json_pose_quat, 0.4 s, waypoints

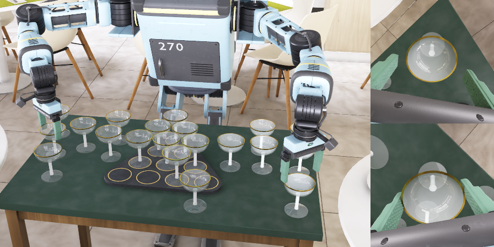R 460 -415 98, 0 0 -100, -61 -79 0, 89. L 650 429 139, -1 0 -100, 61 -79 0, 106. Base. Camera 1907 310 960, -87 -15 -48, -17 99 -1
{"right": {"position": [0.460, -0.415, 0.098], "rotation": [0.002, 0.947, -0.322, 0.000], "gripper": 0.089}, "left": {"position": [0.650, 0.429, 0.139], "rotation": [0.000, 0.946, 0.323, -0.004], "gripper": 0.106}, "base": [0.000, 0.000, 0.000]}

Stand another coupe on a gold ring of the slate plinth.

{"right": {"position": [0.460, -0.415, 0.117], "rotation": [0.005, 0.947, -0.322, 0.003], "gripper": 0.085}, "base": [-0.001, 0.000, 0.000]}
